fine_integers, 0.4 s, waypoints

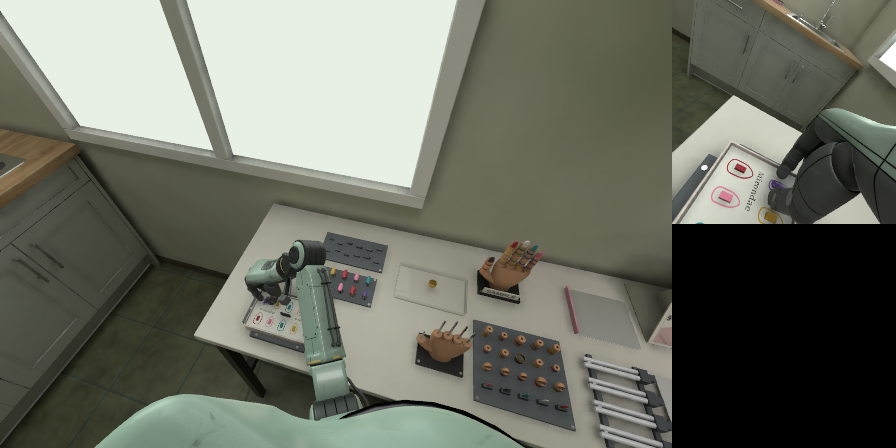R 272 482 45, -11 -1 -99, -33 94 3, 5, tips 19 39 149, 21 74 150, 8 53 88, -13 48 79. Base. Head 41 49. Camera 89 52 847, 50 44 -75, 66 -75 0
27223,48151,4536,5133,-29883,-205,470,1922,3938,14859,2111,7367,15037,795,5269,8839,-1338,4821,7883,0,0,0,7188,8485

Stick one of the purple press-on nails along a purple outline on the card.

27226,48165,5024,5133,-29883,-206,322,1924,4136,14859,2111,7171,15037,795,5269,8939,-1341,4802,7915,3,-1,4,7168,8487
